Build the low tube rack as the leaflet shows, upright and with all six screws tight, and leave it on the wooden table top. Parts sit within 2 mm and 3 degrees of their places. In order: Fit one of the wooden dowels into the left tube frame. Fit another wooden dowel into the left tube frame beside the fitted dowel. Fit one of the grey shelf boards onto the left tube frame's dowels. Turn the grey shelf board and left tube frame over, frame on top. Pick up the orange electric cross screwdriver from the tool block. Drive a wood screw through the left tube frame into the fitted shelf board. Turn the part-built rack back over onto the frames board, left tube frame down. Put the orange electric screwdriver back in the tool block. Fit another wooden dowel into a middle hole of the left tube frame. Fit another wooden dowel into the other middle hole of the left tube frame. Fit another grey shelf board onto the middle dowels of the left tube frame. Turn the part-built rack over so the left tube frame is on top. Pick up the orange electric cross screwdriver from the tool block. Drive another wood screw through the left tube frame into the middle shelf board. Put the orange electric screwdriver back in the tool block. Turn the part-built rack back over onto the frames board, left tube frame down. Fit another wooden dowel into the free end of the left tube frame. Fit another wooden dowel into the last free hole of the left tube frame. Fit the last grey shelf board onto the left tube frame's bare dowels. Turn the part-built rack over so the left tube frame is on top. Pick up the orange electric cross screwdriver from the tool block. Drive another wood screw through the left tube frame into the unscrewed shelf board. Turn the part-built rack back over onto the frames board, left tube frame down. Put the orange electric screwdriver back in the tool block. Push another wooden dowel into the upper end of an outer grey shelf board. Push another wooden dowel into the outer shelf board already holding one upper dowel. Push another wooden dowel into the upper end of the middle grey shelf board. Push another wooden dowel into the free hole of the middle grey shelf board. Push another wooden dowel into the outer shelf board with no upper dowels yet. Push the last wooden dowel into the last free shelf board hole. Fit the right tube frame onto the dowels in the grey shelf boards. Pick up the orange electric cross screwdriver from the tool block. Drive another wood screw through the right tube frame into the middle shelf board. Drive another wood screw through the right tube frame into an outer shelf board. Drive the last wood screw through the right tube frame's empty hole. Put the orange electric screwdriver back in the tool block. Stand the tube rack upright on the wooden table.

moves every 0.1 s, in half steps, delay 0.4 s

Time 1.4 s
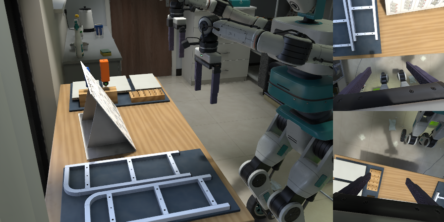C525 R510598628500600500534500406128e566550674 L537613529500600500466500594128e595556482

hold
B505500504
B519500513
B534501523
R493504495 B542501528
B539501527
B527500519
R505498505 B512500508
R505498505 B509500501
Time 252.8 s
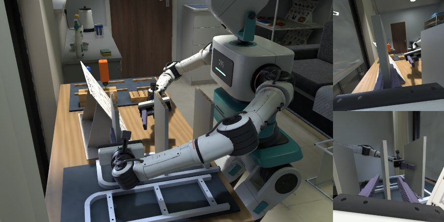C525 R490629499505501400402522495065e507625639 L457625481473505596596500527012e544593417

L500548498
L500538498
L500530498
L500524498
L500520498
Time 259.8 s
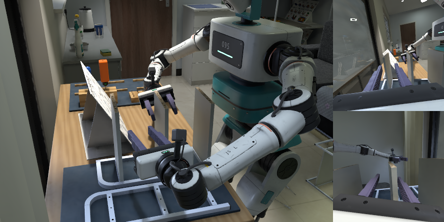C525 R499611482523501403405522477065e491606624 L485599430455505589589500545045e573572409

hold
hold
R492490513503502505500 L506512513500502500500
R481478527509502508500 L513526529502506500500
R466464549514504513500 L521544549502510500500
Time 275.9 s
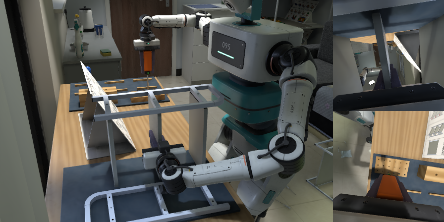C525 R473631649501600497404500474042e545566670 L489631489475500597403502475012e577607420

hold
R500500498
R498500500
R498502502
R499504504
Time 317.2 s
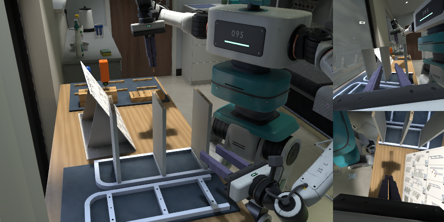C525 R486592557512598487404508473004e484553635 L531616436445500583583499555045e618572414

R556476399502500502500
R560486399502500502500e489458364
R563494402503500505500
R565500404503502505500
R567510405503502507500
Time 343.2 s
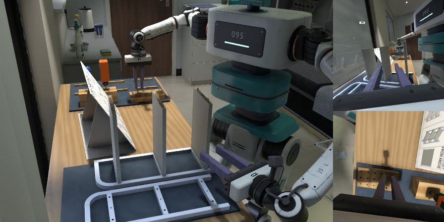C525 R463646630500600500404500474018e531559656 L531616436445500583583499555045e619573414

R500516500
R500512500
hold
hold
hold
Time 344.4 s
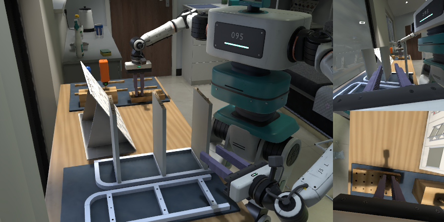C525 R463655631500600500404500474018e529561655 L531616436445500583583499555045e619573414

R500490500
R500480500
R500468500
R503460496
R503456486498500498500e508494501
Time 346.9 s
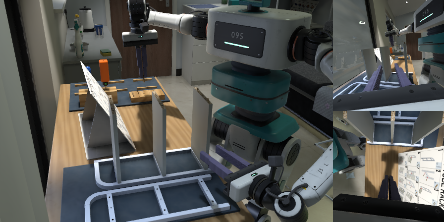C525 R477599542506600497402505481004e471553620 L531616436445500583583499555045e619573414

R512462384494496509500
R516470383495494507500
R526480385497494506500
R536490387501494504500e523472386
R546502395504494501500e533478390
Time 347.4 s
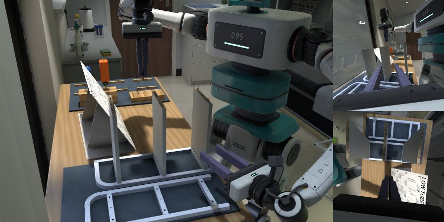C525 R479586511499600494402497480004e460543587 L531616436445500583583499555045e619573414

R554516406507496497500
R550522426507498495500
R538518450505500495500
R521512473501500496500
R508506491
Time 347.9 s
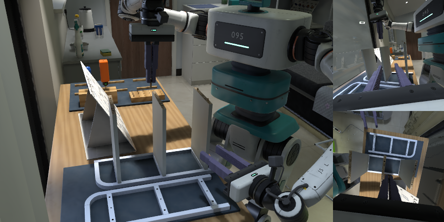C525 R489583480497600496403496474004e465535554 L531617436445500583583499555045e619573414

hold
hold
hold
hold
hold
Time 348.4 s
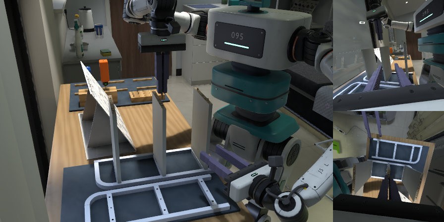C525 R497586471500600499403499474004e472536540 L531616436445500583583499555045e619573414

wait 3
R500506500
R500514500502500498500
R502522498
R502524498
R502522500
R500518500
R500514500
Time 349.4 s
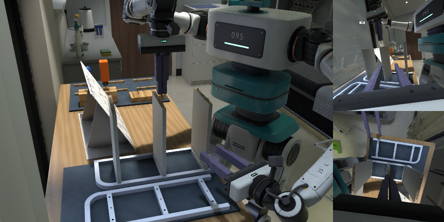C525 R497587471500600500403500474004e471537540 L531616436445500583583499555045e619573414

R500510500
hold
hold
hold
hold
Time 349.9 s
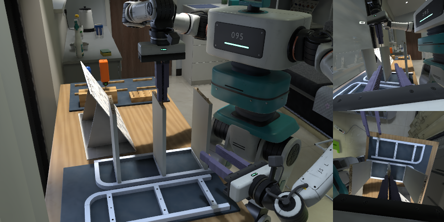C525 R497592471500600500403500474004e471540540 L531616437445500583583499555045e619573414

hold
R500508500
R500514500
R500518498
R500520498
R500518498
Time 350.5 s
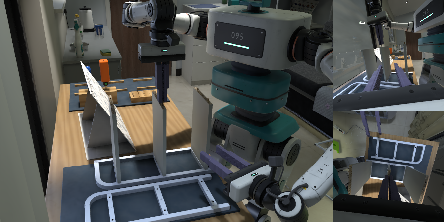C525 R497593471500600500403500474004e471540540 L531616436445500583583499555045e619573414

hold
hold
hold
hold
R500502500500500500500
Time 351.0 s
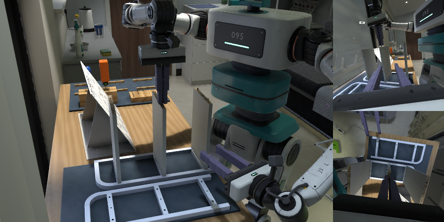C525 R497595471500600500403500474004e470541540 L531616437445500583583499555045e619573414

hold
hold
hold
hold
R500498500500500500514
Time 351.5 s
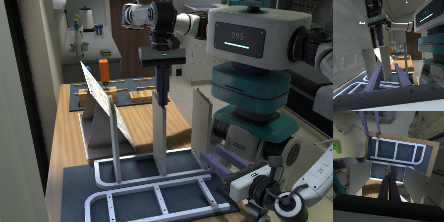C525 R497596470500600500403500474004e470541540 L531617436445500583583499555045e619573414

hold
hold
hold
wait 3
R500498502
R500494502502500500500
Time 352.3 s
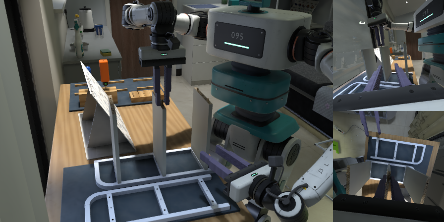C525 R497596470500600500403500474018e470541540 L531616436445500583583499555045e619573414

R498484502
R498476500
R492478499
R487484495
R487496495
R489508496
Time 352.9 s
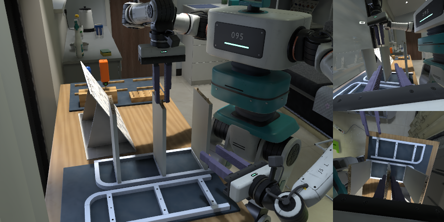C525 R497593471500600501403500474018e471540540 L531616436445500583583499555045e619573414

R492518499
R496524499
R500528500
R498538500
R498542502
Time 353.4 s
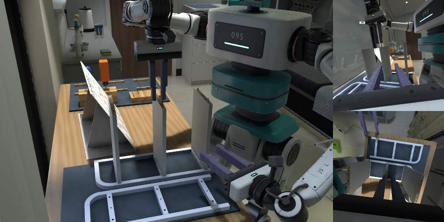C525 R494592470500600501403500474018e471539539 L531616436445500583583499555045e619573414

R500542502
R498532500
R498520500
R498498502
R497476506
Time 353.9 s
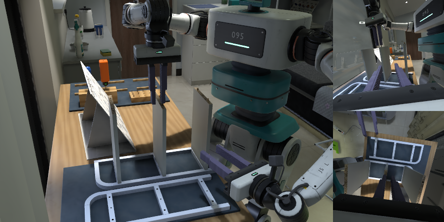C525 R494594470501600499403500474018e470541540 L531616437445500583583499555045e619573414

R491460525
R485458550e485462550
R473476578500502502500e473468578
R467492600e466490595
R467502612
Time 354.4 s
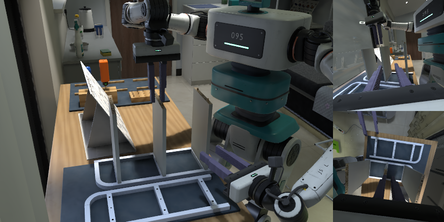C525 R493591471500600501403501474018e471540540 L530617436445500583583498555045e619573414

R468506616500502500500
R470514616
R470518616
R470522615
R472524615
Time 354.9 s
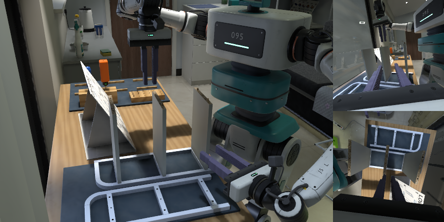C525 R485587496499600499403499475018e463536562 L531616436445500583583499555045e619573414

R474528617
R476532616
R477534614
R479536614
R481538614
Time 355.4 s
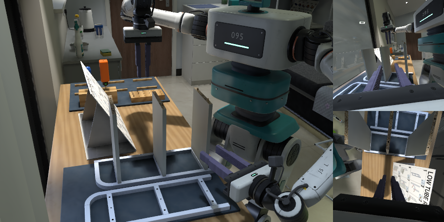C525 R477593528499600499403498476018e462544596 L531616436445500583583499555045e619573414

R479540612
R479542610
R481544610e605528581
R484546609500500500500e606526565
R484548609e606522552
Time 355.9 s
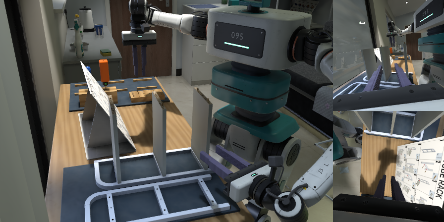C525 R471603559499600499403499476018e477554629 L531616436445500583583499555045e619573414

R484550609502498500500e599514539
R486552607e592506529
R486554605e578504519
R486556605502500500500e569508513
R487558603e557504509
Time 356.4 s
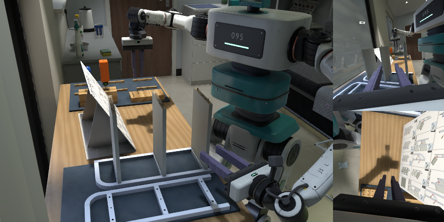C525 R466616590500600499403499475018e506562650 L531616436445500583583499555045e619573414

R489560602e546502505
R490560598502498500500e532504502
R489558590502498500500e520510500
R493546570
R495530546502500500500
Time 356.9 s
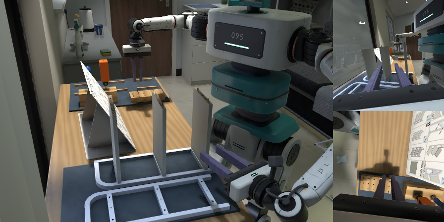C525 R463632619500600499403500475018e528563655 L531617436445500583583499555045e619573414

R498514524
hold
hold
hold
hold
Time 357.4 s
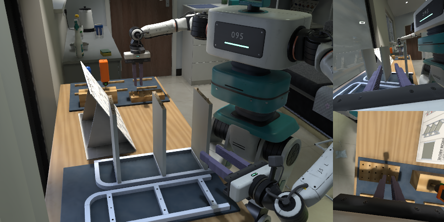C525 R461644638501600500403500474018e533565655 L531616436445500583583499555045e619573414

hold
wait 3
R498508500
R498516500
R498524498
R498528498
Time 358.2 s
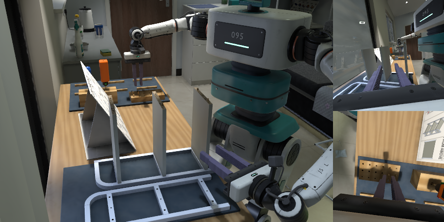C525 R461644638500600500403500474018e533565655 L531616436445500583583499555045e619573414

R498528500e496510499
R500524500e498514498
R500520500
R500518500
R500514500
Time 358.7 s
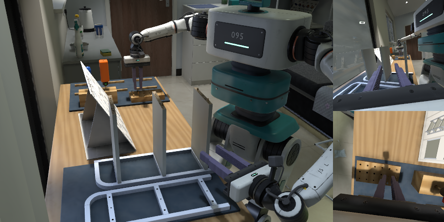C525 R460650638500600500403500474018e532566655 L531616436445500583583499555045e619573414

R500508500
hold
hold
hold
R500500500500500500482
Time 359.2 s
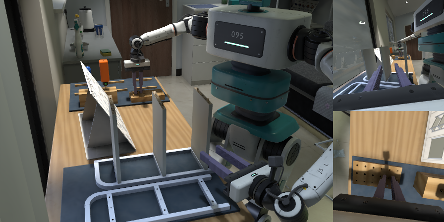C525 R461655638500600500403500474018e531568655 L531617436445500583583499555045e619573414

hold
hold
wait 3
R500496500
R500490500
R500480500
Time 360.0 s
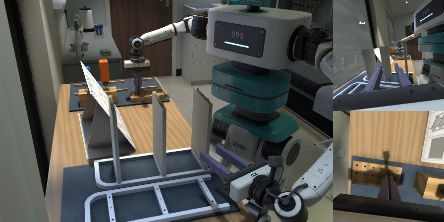C525 R460655638500600500403500474004e531568655 L531616436445500583583499555045e619573414

R500470498
R501460494e508496501
R502456488
R506452469
R511448441499500496500
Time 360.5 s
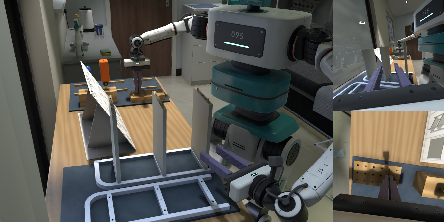C525 R460652638500600500403500474004e531567655 L531616436445500583583499555045e619573414

R515444417e482490501
R518442404499500496500e472496499
R520442396499500496500e460498497
R520444394499502496500e445498492
R520444394499502496500e433498487
